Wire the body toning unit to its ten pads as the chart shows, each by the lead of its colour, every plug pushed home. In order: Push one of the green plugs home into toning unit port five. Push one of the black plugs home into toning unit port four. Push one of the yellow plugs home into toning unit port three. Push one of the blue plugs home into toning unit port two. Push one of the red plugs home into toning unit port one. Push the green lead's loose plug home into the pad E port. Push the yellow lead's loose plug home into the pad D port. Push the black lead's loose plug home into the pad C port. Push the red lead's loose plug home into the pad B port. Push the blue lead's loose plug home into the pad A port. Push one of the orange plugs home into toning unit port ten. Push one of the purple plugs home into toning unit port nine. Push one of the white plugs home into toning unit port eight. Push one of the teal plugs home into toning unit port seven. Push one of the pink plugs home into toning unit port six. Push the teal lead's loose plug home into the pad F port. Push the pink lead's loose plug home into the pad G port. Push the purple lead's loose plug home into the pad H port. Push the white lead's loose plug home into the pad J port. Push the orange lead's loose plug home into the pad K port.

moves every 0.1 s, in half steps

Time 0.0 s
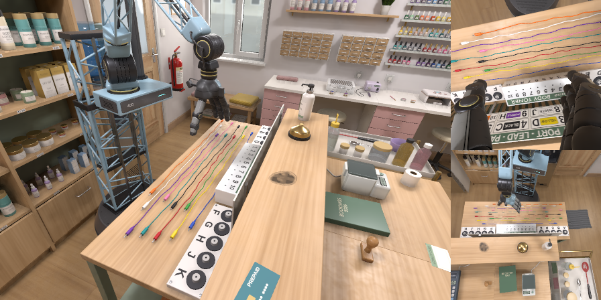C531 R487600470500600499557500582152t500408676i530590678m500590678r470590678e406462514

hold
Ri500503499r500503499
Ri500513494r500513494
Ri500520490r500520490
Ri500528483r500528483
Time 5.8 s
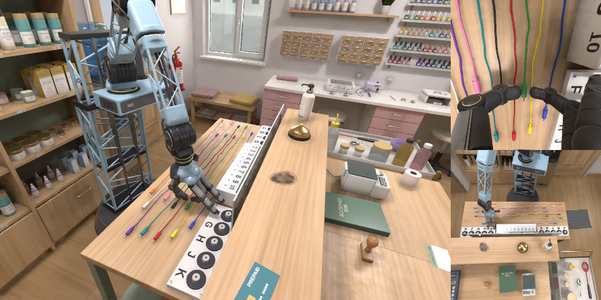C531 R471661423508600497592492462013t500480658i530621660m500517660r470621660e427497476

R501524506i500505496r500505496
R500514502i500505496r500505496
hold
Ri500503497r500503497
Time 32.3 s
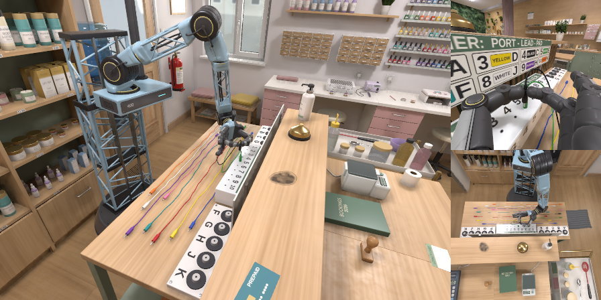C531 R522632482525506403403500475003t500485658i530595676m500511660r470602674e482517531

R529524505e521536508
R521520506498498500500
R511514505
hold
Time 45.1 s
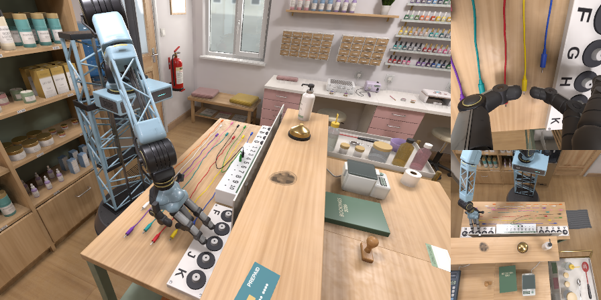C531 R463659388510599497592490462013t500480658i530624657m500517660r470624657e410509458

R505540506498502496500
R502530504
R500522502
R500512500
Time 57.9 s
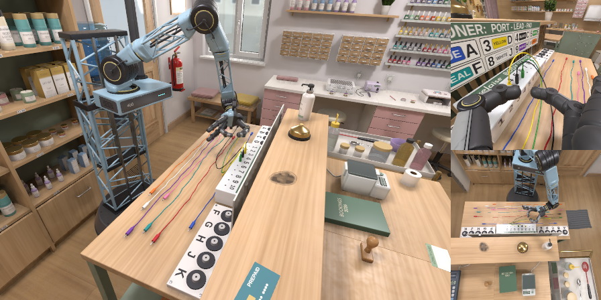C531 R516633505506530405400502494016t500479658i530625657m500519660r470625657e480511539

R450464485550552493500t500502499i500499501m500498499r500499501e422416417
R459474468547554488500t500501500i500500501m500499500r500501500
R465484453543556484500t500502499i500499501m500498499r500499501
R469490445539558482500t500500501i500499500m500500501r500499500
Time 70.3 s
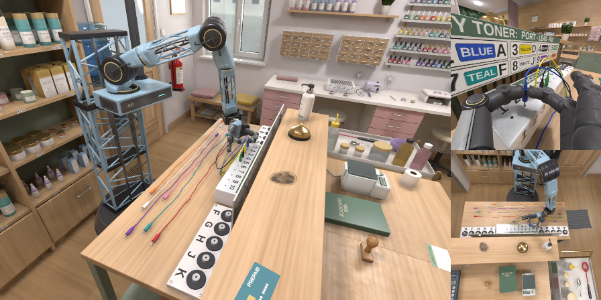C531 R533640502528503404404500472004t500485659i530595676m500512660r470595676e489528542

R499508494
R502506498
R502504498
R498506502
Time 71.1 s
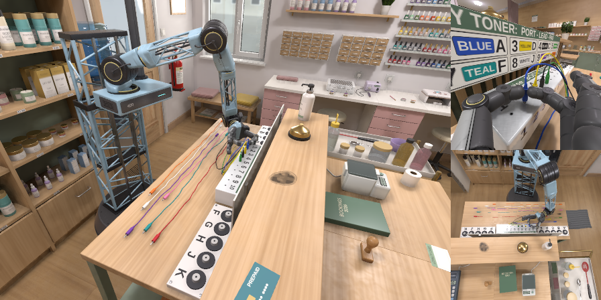C531 R533642502528503404404500472004t500485659i530595676m500512660r470595676e490531542

hold
hold
hold
hold
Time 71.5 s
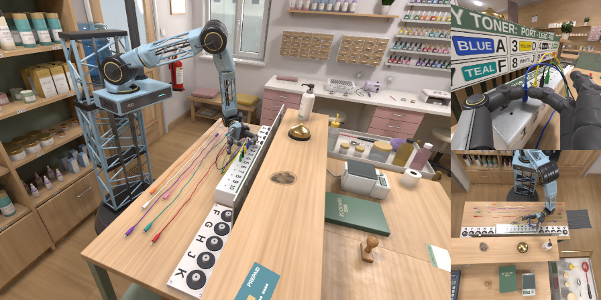C531 R533642502528503404404500472004t500485659i530595676m500512660r470595676e490531542

hold
hold
hold
hold
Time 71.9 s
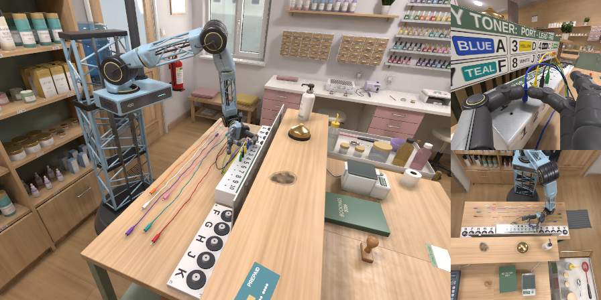C531 R533642502528503404404500472004t500485659i530595676m500512660r470595676e490531542

hold
R498508502
R498514502
R500518502
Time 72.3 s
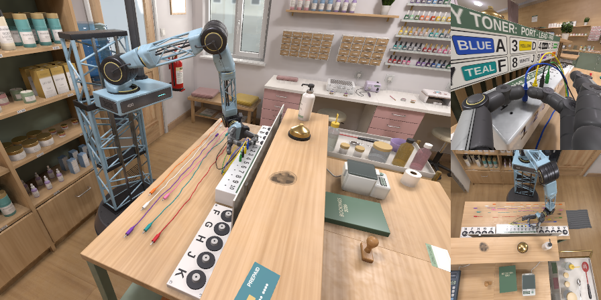C531 R533643502528503404404500472004t500485659i530595676m500512660r470595676e490532542

R500518502e506510518
R498520502e507510528
R498518502e507510528
R498516502e506508518
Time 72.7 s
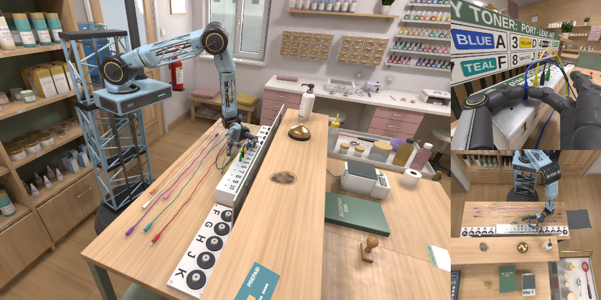C531 R534645502528503404404501472004t500486659i530595676m500513661r470595676e491533546

R498516500
Rt500516489m500475483
hold
hold
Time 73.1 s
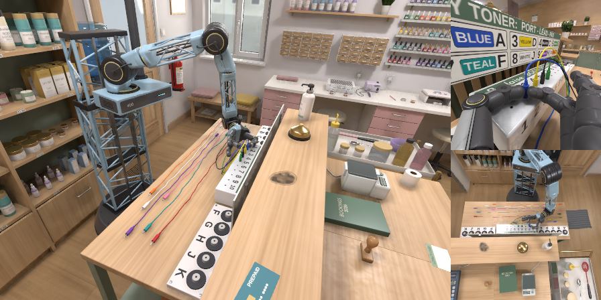C531 R533646502528503404404501472004t500486659i530595676m500512661r470595676e492533547

R500502500t500508495m500486492
R500498500t500501500m500499500
R498496500t500499500m500501500
Rt500499500
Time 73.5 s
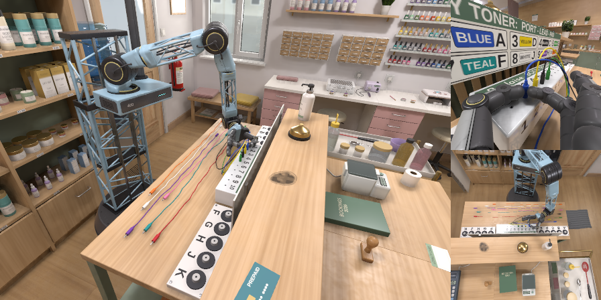C531 R533646502528504404404500472004t500485659i530595676m500513661r470595676e491532548

Rt500498500m500502500
Rm500502500
R500500500t500494500i500502499m500505500r500502499
Rt500494499i500515492r500514493
Rt500496499i500520488r500520489
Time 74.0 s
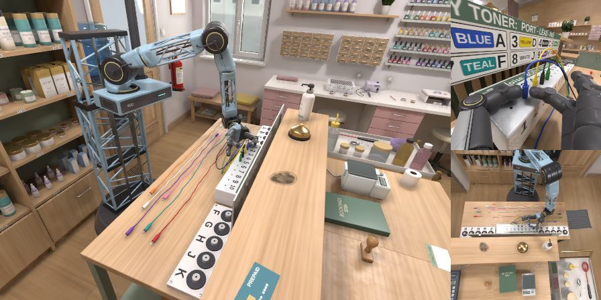C531 R533645502528504404404500472013t500480659i530599675m500517661r470599674e491532548

Ri500520487m500502499r500517490
R500498502i500515489m500501499r500515489
R497494508i500511492r500511491
R494488519r500508493
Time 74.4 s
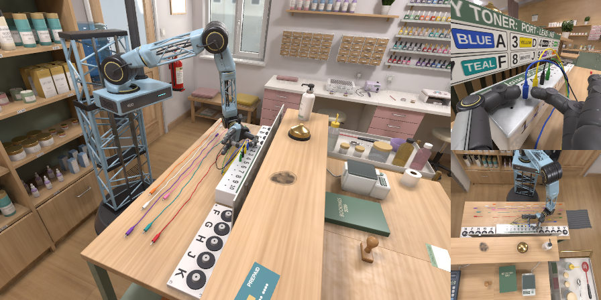C531 R533645502528504404404500472017t500479658i530619661m500519660r470618662e491532548

R487480531502502500500i500503497
R480472540508508501500i500501499r500502498
R462458542522518504500t500501500e468428485
R446446541537528505500i500501499e448398461
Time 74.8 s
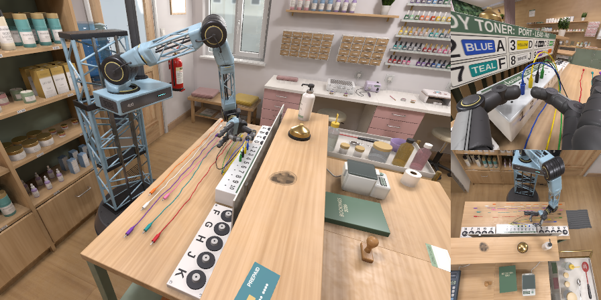C531 R528639510523511403403501477017t500479658i530624657m500519660r470624657e488523549

R436444524546538502500r500501500
R432450504552546499500
R438460478550550493500t500501500m500498500r500499501
R442468455547554486500t500500501m500499500r500499501
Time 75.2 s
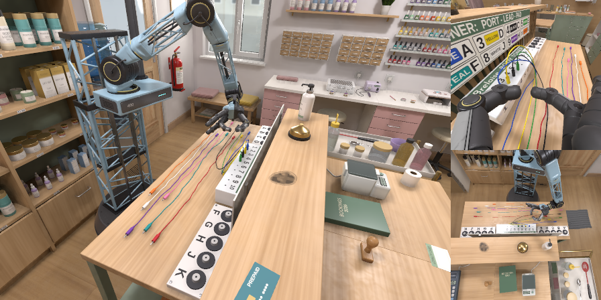C531 R516631513499539408400504502016t500480658i530625657m500519660r470626656e473502536

R446478437542558480500t500501499m500498499e421440403
R449482426538560478500t500501500m500500501r500503498e420450401
R452488418534560479500m500500501r500501499
R454490416532560477500
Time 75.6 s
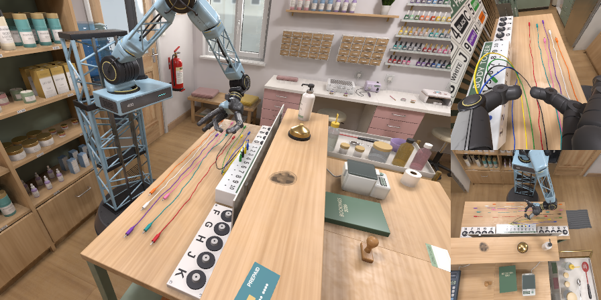C531 R503627499471567431413512548014t500480658i530625657m500518660r470624657e458490517

R456492414530560475500e423456451
R453492410530560473500m500500499e430452480
R455494410528560473500e436458482
R455494408526560475500e441470475
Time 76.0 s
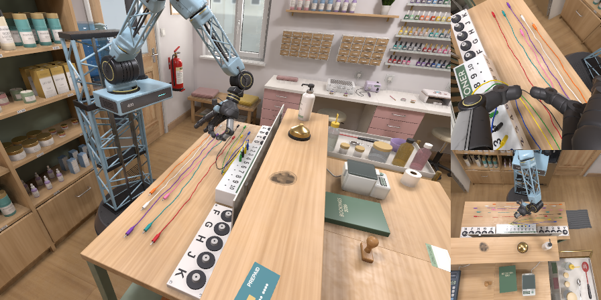C531 R493626482462584462444512582014t500481658i530625657m500518660r470624657e443482510

R455496406524560476500e444480465
R455496406520560474500e439488448
R453498404518564476500e436498434
R451502402514566477500
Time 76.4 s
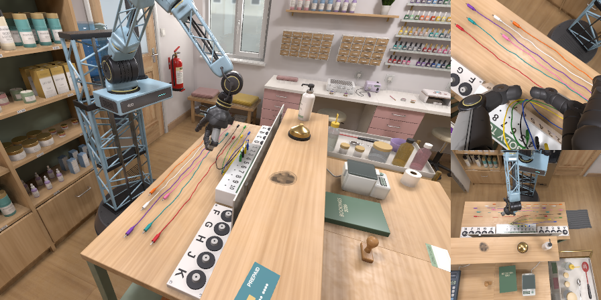C531 R484625463468594491486505599014t500481658i530625657m500518660r470624657e432479500

R453502402510566479500
R455502404508566481500
R455504406507568485500
R457506406503568488500
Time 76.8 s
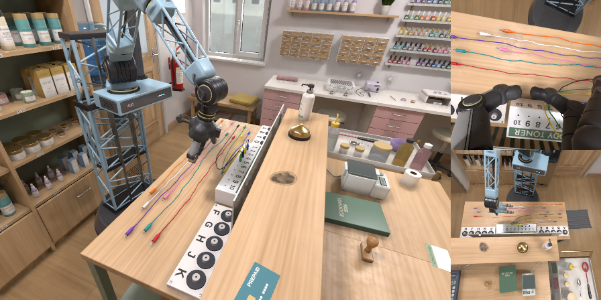C531 R476626446479597508529498596014t500481658i530625657m500518660r470624657e420482488

R459506407497568490500
R461506407495570490500
R461508407495570492500
R461508407495568494500
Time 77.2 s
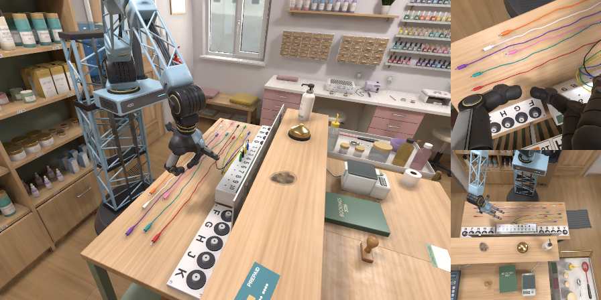C531 R467627424494599514576495565014t500481658i530625657m500518660r470624657e414485480

R461510409493568495500
R462516411491568495500
R460524411491568495500
R460534411492568497500
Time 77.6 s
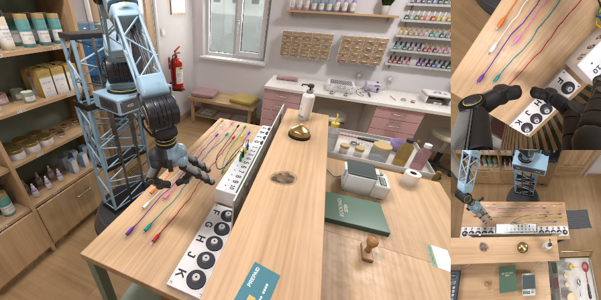C531 R460631405504599511598494520014t500481658i530625657m500518660r470624657e411490474

R458548414492566497500
R460562417490560497500
R461570431490552499500
R469572447490540501500
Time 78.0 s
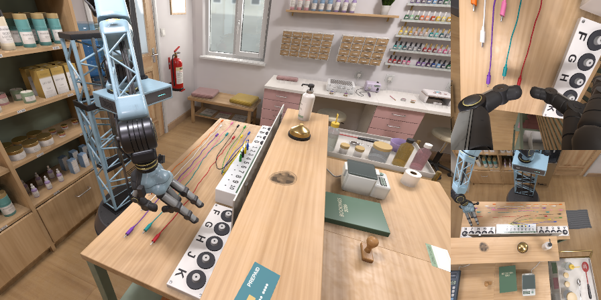C531 R451642387508600503597492476014t500481658i530625657m500518660r470624657e412499466

R476564462490528501500
R483550473492520501500
R491532487494512501500
R496516496
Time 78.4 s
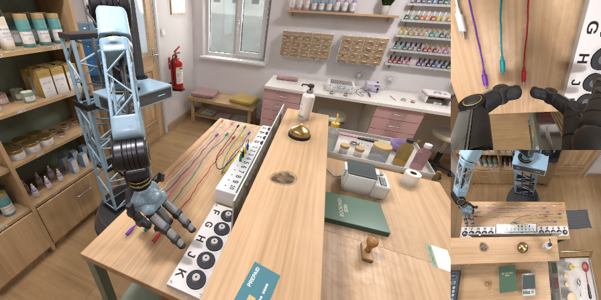C531 R447653381508600497592491461014t500481658i530625657m500518660r470624657e414505462

hold
hold
hold
hold
R502518502
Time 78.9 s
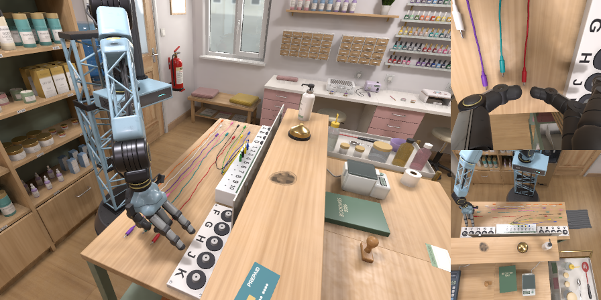C531 R447654381508600496592491461014t500481658i530625657m500518660r470624657e414505462

R502536502
R502546500
R500542500
R498532500
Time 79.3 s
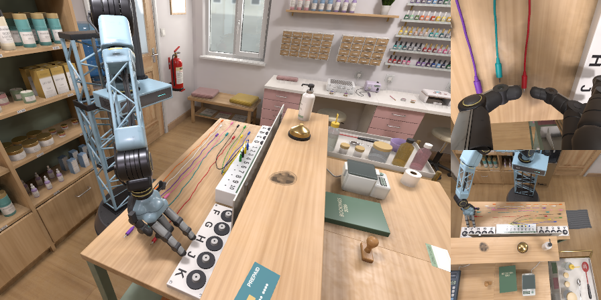C531 R447662381508600496592491461014t500481658i530625657m500518660r470624657e415511459

R500522502
R500512500
hold
hold
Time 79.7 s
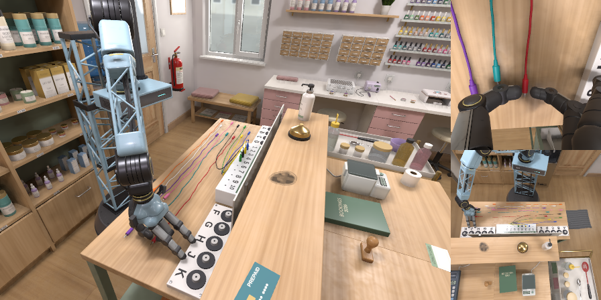C531 R447665381508600496592491461014t500481658i530625657m500518660r470624657e415513458

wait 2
R500502502
R500504502
R500506500
R500504500
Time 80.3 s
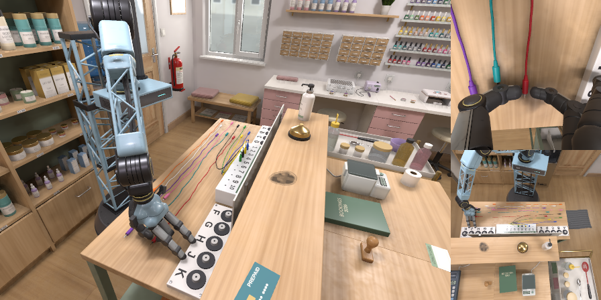C531 R447666381508600496592491461014t500481658i530625657m500518660r470624657e415513458

R500504502
R503502508
R505502512
R507502513
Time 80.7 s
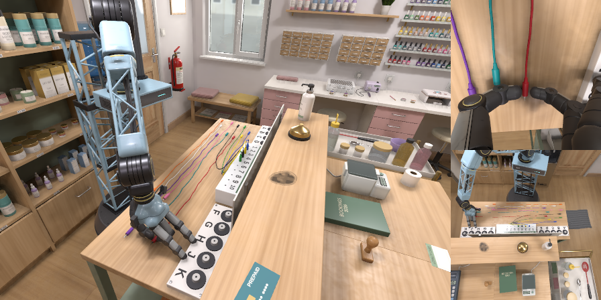C531 R448666382508600496592491461014t500481658i530625657m500518660r470624657e416513458

R505502514
R505502514
R503502510
R503502506502500500500
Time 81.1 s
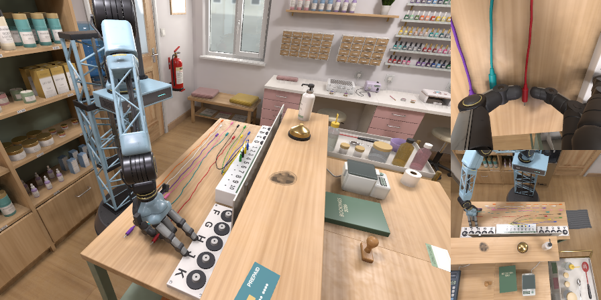C531 R449667385508600496592491461014t500481658i530625657m500518660r470625657e417512459

R500502502t500503500m500497500
Rt500505500m500495500
hold
Rt500504500m500495500
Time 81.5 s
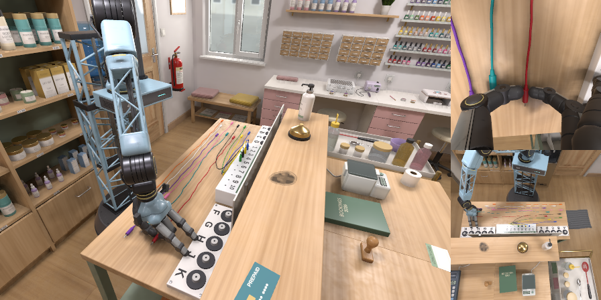C531 R449667385508600497592491461007t500484658i530625657m500514660r470625657e416512458

Rt500499499m500499499
R500502500t500501498i500496504m500496497r500497503
Ri500494505r500495504
Rt500503499i500493506m500495498r500495505
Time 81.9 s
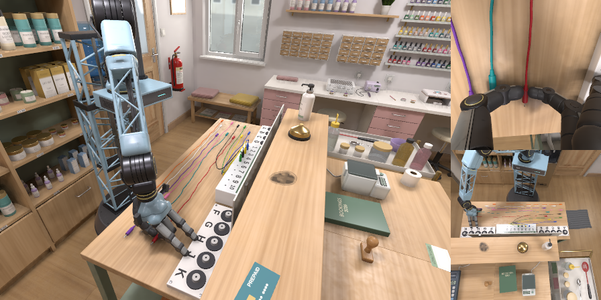C531 R449667385508600497592491461006t500484657i530624657m500513659r470625657e416512458

Rm500496499r500495505
Ri500492506r500493506
Rt500503499m500496499r500494505
R500494500500500502500t500504499i500492506m500494498r500494505
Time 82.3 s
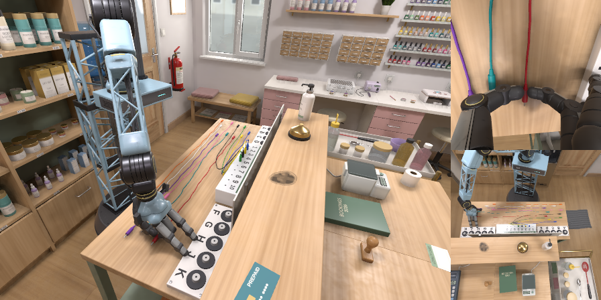C531 R449666385509599496592490461004t500485657i530620661m500512659r470621661e416512458

R498486502t500504498i500492506m500493497r500495504
R501464510502490504500t500505497i500492506m500492496r500495504
R510438521502474504500t500506497i500492505m500491496r500497502
R517416535502458502500i500492505m500491495r500499501
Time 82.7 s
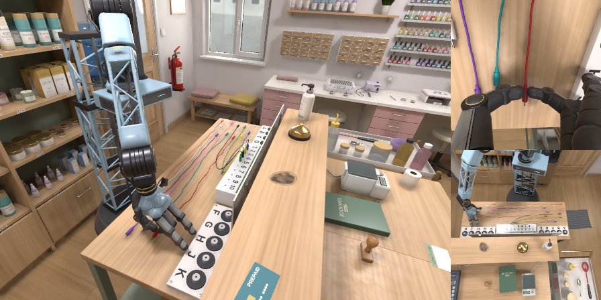C531 R449661386509600497593491466004t500485658i530612667m500512660r470613667e414506461

R520412546504444500500t500507496i500492505m500490494r500499501
R523418552506438499500t500508496i500492504m500489494
R525424556506436501500i500493504m500488494r500499501
R528432562506436503500i500494503m500488493r500498501
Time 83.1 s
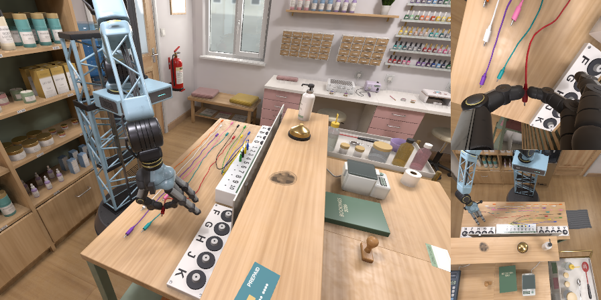C531 R454642397508600503599492510004t500485658i530601673m500512660r470611668e409495468

R532442567506436503500t500508495i500495503r500497502
R533454573506436503500
R535464577507436505500
R540472583507436507500
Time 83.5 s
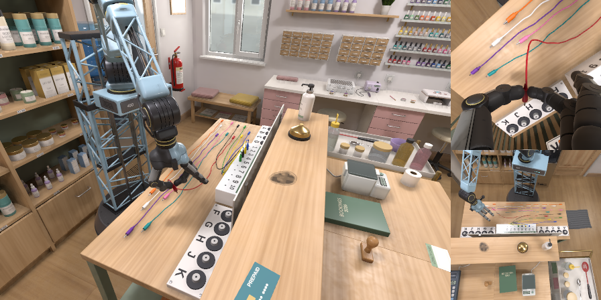C531 R461632412502600509584494554004t500485658i530596676m500512660r470606672e407487475

R542480586507436507500
R543486590507436507500
R543488590507438509500
R543490592507438511500i500499500
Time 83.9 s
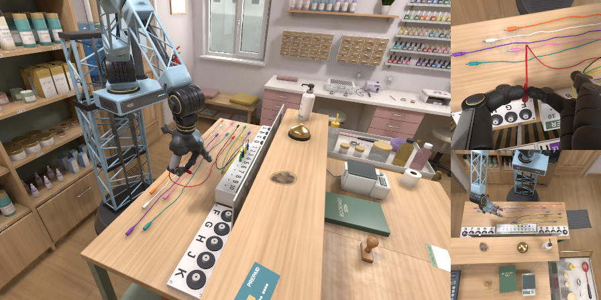C531 R469629431491599511552495585004t500485658i530596676m500512660r470606672e412484481

R545492592505438512500
R543492592503438512500
R543492592499438514500
R543494594496440518500
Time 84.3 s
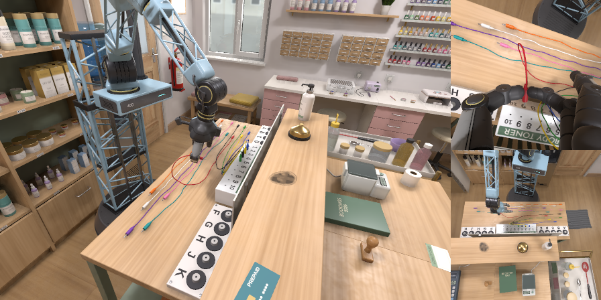C531 R477627450478597506509496600004t500485658i530595676m500512660r470606672e420481488

R545494594494440521500
R543496594490442521500
R541498595486442521500
R539500595482444524500
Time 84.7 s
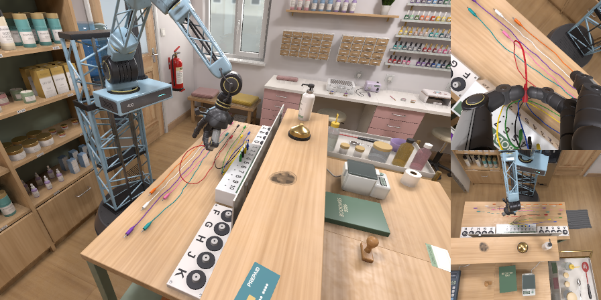C531 R486626469466593487467501594004t500485658i530595676m500512660r470606672e432480500

R541500591480446524500
R538502587478448524500
R536502587476448524500
R535502589474448525500
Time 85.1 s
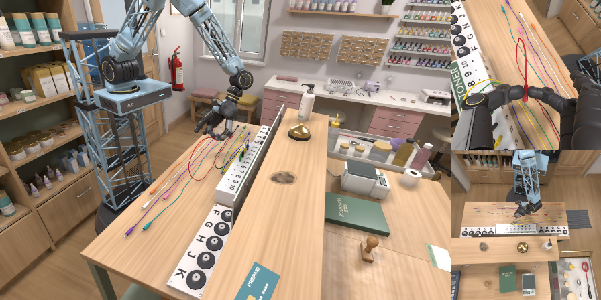C531 R494626486461582459433505574004t500485658i530595676m500512660r470606672e446482515

R537502589472446525500
R538504583470448523500
R539506575468448521500
R544508564466448519500
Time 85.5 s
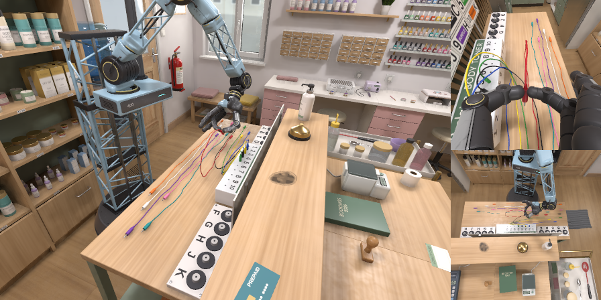C531 R502626503470565430409504542004t500485658i530595676m500512660r470606672e460487533

R547510552463450518500
R554512535459452512500
R560514516457452508500
R564516498454454502500
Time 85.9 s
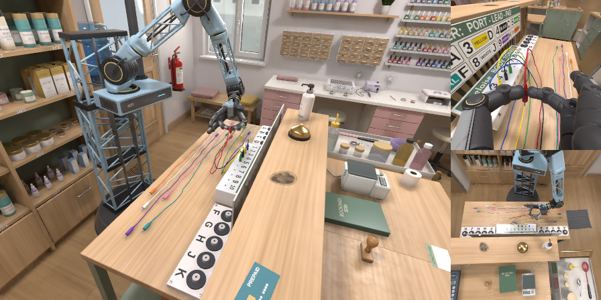C531 R514628511494540409400501507004t500485658i530595676m500512660r470606672e472498550

R568518479452456499500e560582557
R570522473453460496500e559588547
R566528480464466497500e552588535
R556530493474474498500
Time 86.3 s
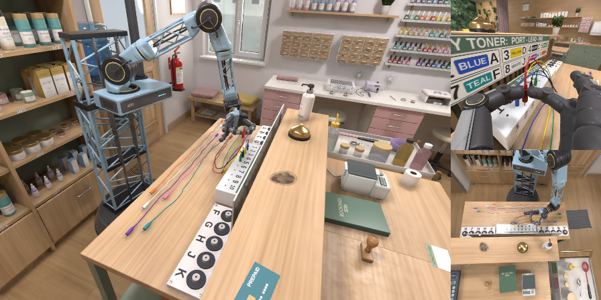C531 R529631507521511403402500479004t500485658i530595676m500512660r470606672e484514560

R542528500486486497500
R530524503494494499500
R520520504
R513514505
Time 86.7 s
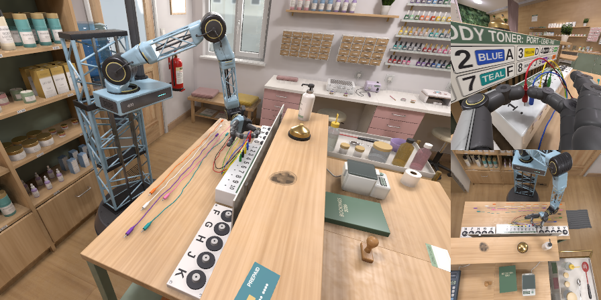C531 R536636508527504404404499473004t500485658i530595676m500512660r470606672e488523563

hold
hold
hold
hold
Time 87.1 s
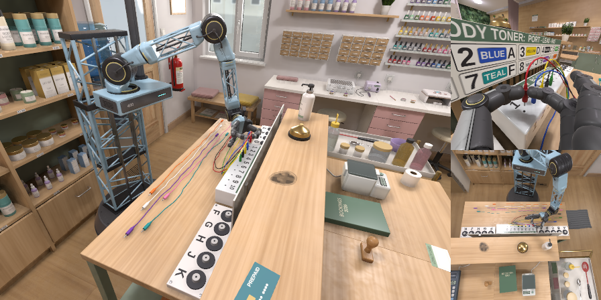C531 R537637509527504404404499473004t500485658i530595676m500512660r470606672e488524563

hold
hold
hold
R498500498
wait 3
R498502504498500498500t500510494i500501500m500485491
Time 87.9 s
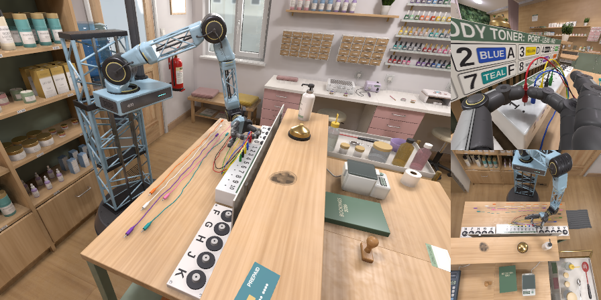C531 R537637508527504404404499473004t500485658i530595676m500512660r470606672e488524563

R497506508t500514491i500502499m500478485r500503498
R497508512t500515490i500501500m500476484
R497506510t500516490i500499500r500502498
R498506504500500498500
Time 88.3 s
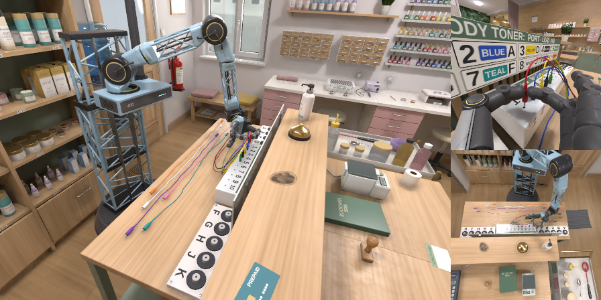C531 R537639510527503404404500473003t500485658i530596676m500512660r470606671e489526565

R500508498m500475483
R502508496
R501506494
R500506496
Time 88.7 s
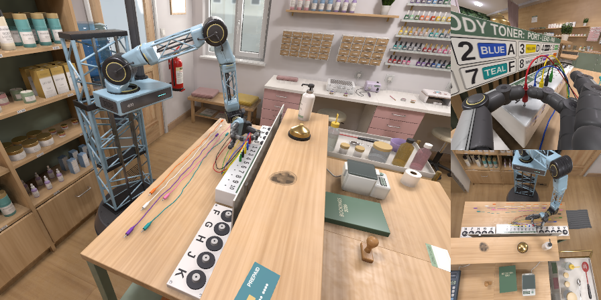C531 R537640510527503404404500473003t500486658i530595676m500512660r470602674e490527565

R500506498
R500506504
R499508506
R497508506
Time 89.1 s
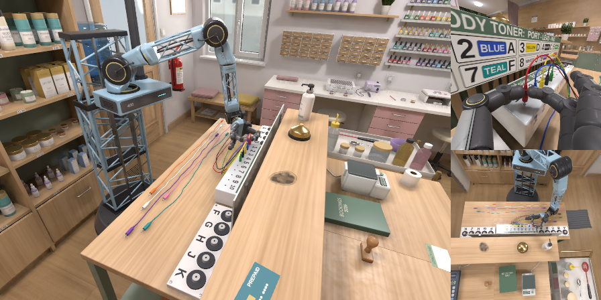C531 R537641510527503404404501473003t500486658i530595676m500512660r470602674e490529565

R498508504
hold
R498504502
hold
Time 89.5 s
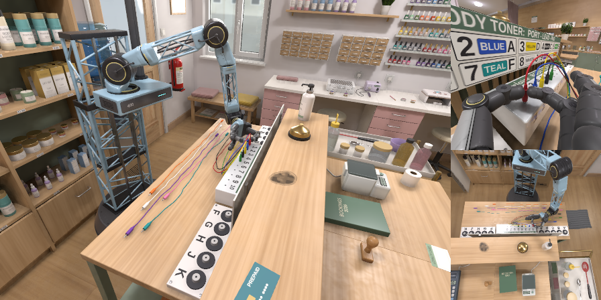C531 R537642510527503404404501473003t500486659i530595676m500512661r470602674e491529565

hold
hold
R498508502
R498512502
